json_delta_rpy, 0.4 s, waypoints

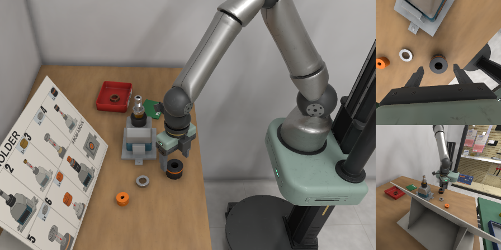R 468 112 64, 0 0 -100, -78 -63 0, 76. Camera 528 818 868, -9 -73 -68, -100 6 7

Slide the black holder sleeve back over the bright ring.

{"arm": {"position": {"x": -0.2, "y": -1.5, "z": -33.9}, "rotation": {"roll": 0.0, "pitch": 0.0, "yaw": -0.1}}}
